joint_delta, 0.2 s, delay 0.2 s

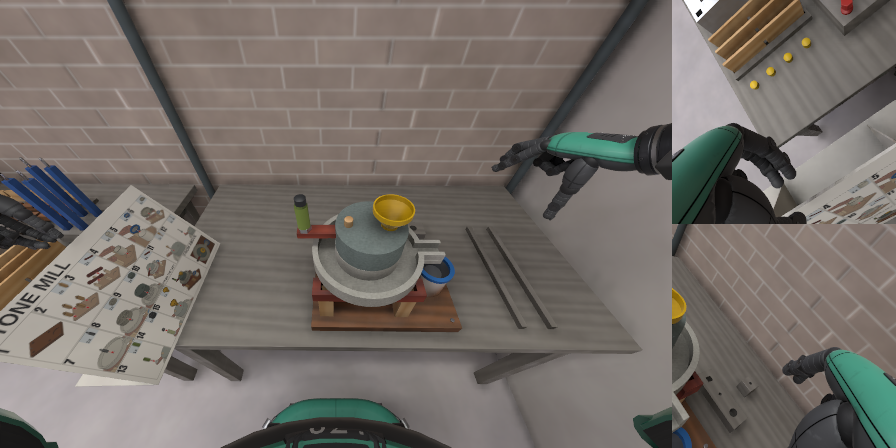R joints 42 111 -38 123 113 -31 -11, 444 -345 390, 23 11 -97, 88 40 26, 96, tips 15 -12 123, 24 106 124, 6 106 125, -10 40 66, -21 39 59. L joints 26 72 -1 78 61 -105 77, 411 585 292, 0 -50 -87, 1 -87 50, 30, tips 15 -24 125, 23 -69 126, 6 -69 125, -10 -40 66, -21 -39 60. Torso joints 302. Base. Head 0 42. Camera 113 0 638, 69 0 -72, 0 -100 0

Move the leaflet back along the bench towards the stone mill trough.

R501501499500501500499500t500500500i500500500m500500500r500500500l500500500 L472481503516496519522499t500500499i500500500m500500500r500500500l500500500 B500500500 E501500
